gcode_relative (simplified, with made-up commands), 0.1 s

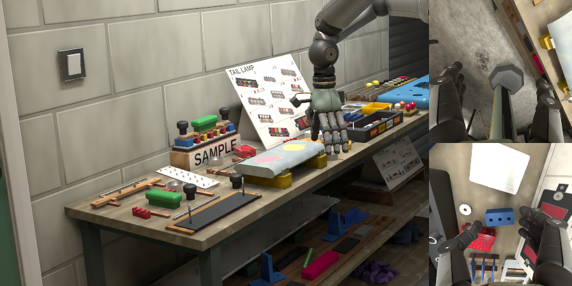R 508 -347 44, 1 0 -100, 99 -16 1, 67, tips 0 -43 145, 23 42 146, 0 42 146, -23 42 146. L 409 397 162, 0 0 -100, 50 -86 0, 126, tips 0 76 145, 23 -74 147, 0 -74 147, -23 -74 147. Base. Camera 201 2012 585, 30 -92 -25, -96 -29 -6

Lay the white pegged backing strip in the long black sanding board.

T1 G91 G1 X-0.4 Y-0.2 Z-5.1 A0.0 B0.0 C0.0 S56.0
T1 M100 (thumb) 0.0 3.6 0.0
T1 M100 (index) 0.0 -3.6 0.0
T1 M100 (middle) 0.0 -3.6 0.0
T1 M100 (ring) 0.0 -3.6 0.0
